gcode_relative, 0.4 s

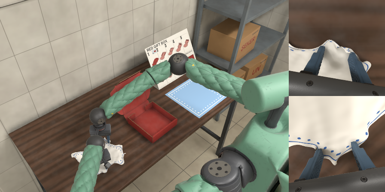R 755 305 13, 0 0 -100, 61 79 0, 57. L 618 420 13, 0 0 -100, 28 96 0, 48. Base. Camera -82 777 1214, 53 -51 -68, -70 -72 0

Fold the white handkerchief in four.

T1 G91 G1 X3.2 Y-1.2 Z-1.7 A-0.1 B0.1 C-0.9 S63.5
T2 G91 G1 X-3.2 Y3.2 Z-1.1 A0.3 B0.1 C0.0 S55.4
